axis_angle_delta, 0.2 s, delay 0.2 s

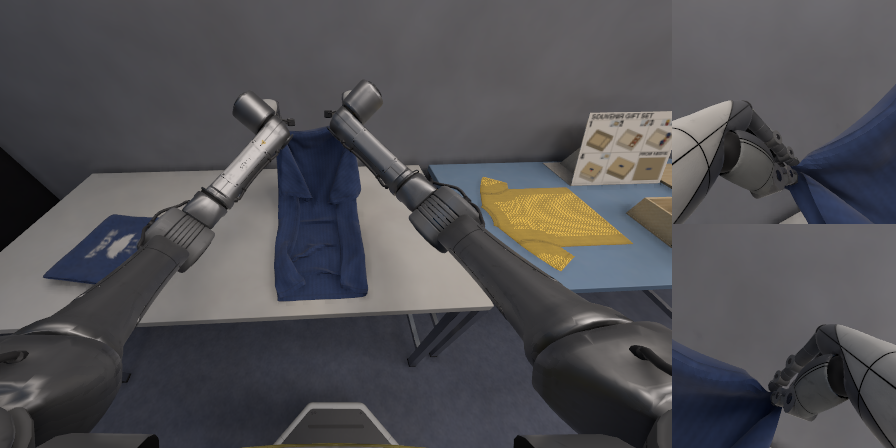R 932 -35 314, 47 3 -88, 88 6 47, 0, tips 18 44 134, 26 56 136, 3 48 134, -12 50 131. L 916 201 293, 47 4 -88, -88 -6 -47, 0, tips 17 -41 134, 26 -55 136, 7 -54 137, -11 -51 131. Base. Head 0 46. Camera 139 1 646, 69 0 -72, 0 -100 0

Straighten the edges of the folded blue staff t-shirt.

right position: 0.0 -0.1 0.0; rotation: -0.31 -0.92 -0.26 0.2; thumb: 0.5 3.5 -2.0; index: -0.8 -2.6 -1.3; middle: 0.2 -0.6 -0.4; ring: 0.0 0.2 0.1
left position: 0.0 0.0 0.1; rotation: 0.31 -0.95 0.05 0.4; thumb: 0.5 -3.9 -2.0; index: -0.7 2.4 -1.2; middle: -0.2 1.4 -0.8; ring: 0.0 -0.1 0.0
head: 0.1 0.0
